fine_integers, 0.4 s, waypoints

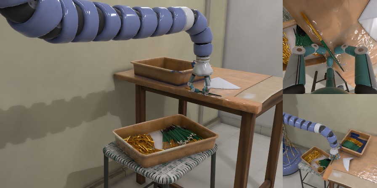R 966 -160 750, 8 0 -100, 50 -86 4, 24, tips 0 -20 133, 17 10 133, -17 10 133. Camera -121 -813 1124, 69 66 -29, 69 -72 0
96603,-15986,75021,30110,8158,1138,2386,0,-1977,13262,1735,1007,13269,-1728,998,13252

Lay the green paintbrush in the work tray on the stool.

96629,-16006,74867,30084,8150,1003,837,0,-1210,13239,937,591,13281,-1027,640,13236
